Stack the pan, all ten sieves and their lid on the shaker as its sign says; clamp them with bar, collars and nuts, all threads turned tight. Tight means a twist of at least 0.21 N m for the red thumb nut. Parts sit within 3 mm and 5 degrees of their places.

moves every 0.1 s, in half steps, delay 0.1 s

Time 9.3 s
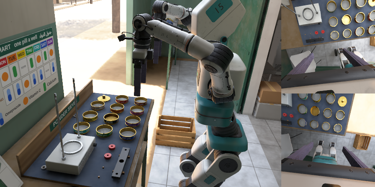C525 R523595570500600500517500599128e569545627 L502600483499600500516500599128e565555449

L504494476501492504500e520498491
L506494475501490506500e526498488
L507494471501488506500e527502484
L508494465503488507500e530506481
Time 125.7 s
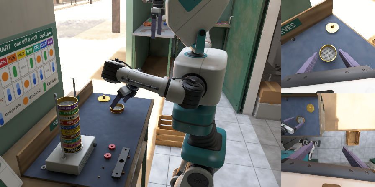C525 R524578639500600500532500595128e591545633 L470665569456582536563500577092e474581480

L484530510
L484536511
L484532510
L491520505
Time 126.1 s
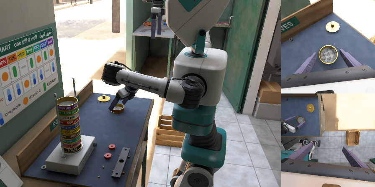C525 R524578639500600500532500595128e591545633 L467670570456582536563500577100e474585482

hold
hold
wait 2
L500500500500500500460
L500500500500500500460
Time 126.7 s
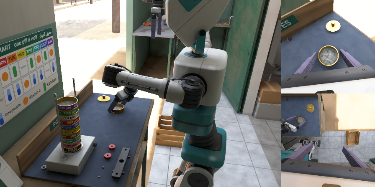C525 R524578639500600500532500595128e591545633 L466673571456582536563500577100e474587482

L500500500500500500460
L500500502500500500460
L500500500500500500460
L500500500500502500490
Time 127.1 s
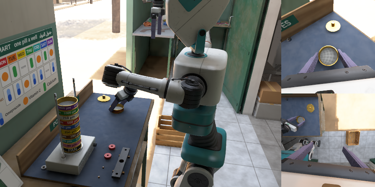C525 R524578639500600500532500595128e591545633 L466673572455582536563500577081e474587482

L500496500500500500490
L500472500500500500490e501478496
L500442498e502458490
L497420483e499444469
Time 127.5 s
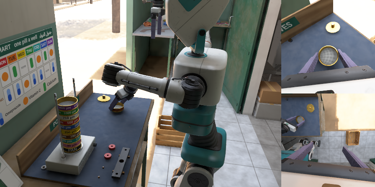C525 R524578639500600500532500595128e591545633 L466671572456582536564500577081e474585482

L492412464500498500500e498444453
L487418443e497448435
L486430427500496500500e498454418
L483438418e501460409
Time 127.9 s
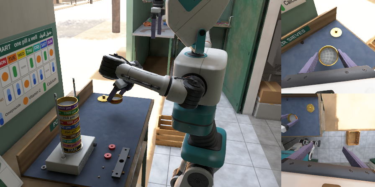C525 R524578639500600500532500595128e591545633 L464651562455582536563500578081e474573472

L482440414500496500500e506466404
L482442412e513470401
L482442414498496500500e520472406
L482442414498496500500e526478405
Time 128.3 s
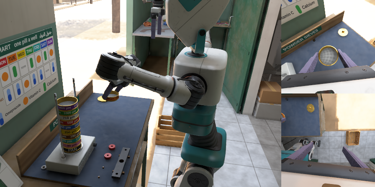C525 R524578639500600500532500595128e591545633 L461638543455582536561500579081e475566451

L482442414498496500500e530486404
L482442414500496500500e536494405
L482442414500496500500e540500407
L482442414498496500500e543504412
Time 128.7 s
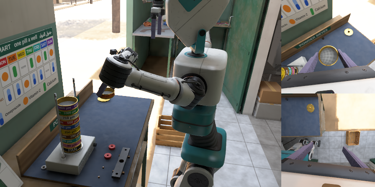C525 R524578639500600500532500595128e591545633 L457625525454582534559500581081e482562430

L482442414498496500500e546508419
L482442412500496500500
L480440412500496500500
L481444410498492500500
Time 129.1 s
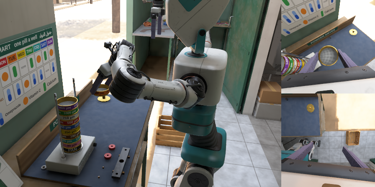C525 R524578639500600500532500595128e591545633 L453612506453582534557499582081e492565411

L481450410498488500500
L479460405498484500500
L480466403500478500500
L481478408500474500500e536520468
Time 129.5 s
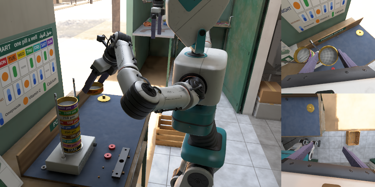C525 R524578639500600500532500595128e591545633 L449602486450582529549500587081e501571399

L482486416498472500500
L478492427498472500500
L474496439498474500500
L464500451500478502500
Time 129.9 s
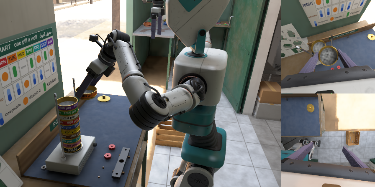C525 R524578639500600500532500595128e591545633 L445599468446582518531500595081e508575393

L455500466500482502500
L448502483500486500500
L444502497500490500500
L449502504500494500500
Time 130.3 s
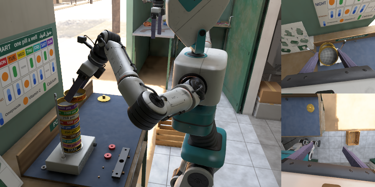C525 R524578639500600500532500595128e591545633 L437600462444582512520500598081e507576394

L458500507500496502500
L475500504
hold
hold
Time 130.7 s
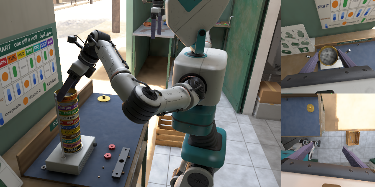C525 R524578639500600500532500595128e591545633 L427600463443582509516500599081e503573398

hold
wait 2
L500508500
L500516500e507498495
L500520500e505500497
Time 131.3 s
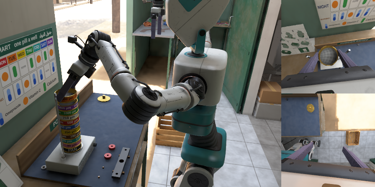C525 R524578639500600500532500595128e591545633 L428601463443582510517500599081e503574397

L500516500
L500510500
hold
hold
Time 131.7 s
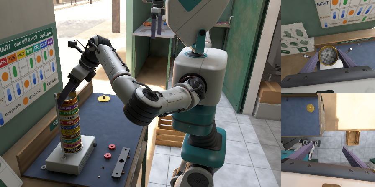C525 R524578639500600500532500595128e591545633 L427604463443582510516500599081e504574397

L500500500500500500511
hold
hold
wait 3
L508490499
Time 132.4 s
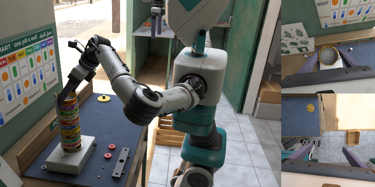C525 R524578639500600500532500595128e591545633 L427604463443582510516500599092e504574397

L521472497
L533462495
L544466493500502500500
L550478494500506500500
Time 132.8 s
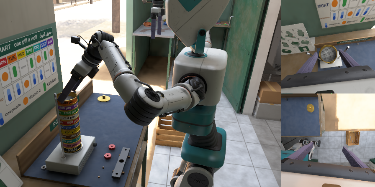C525 R524578639500600500532500595128e591545633 L432599462443582510516500599092e505574396

L553490499500510498500
L550496515498514498500
L539500535498518500500
L527504555500522500500
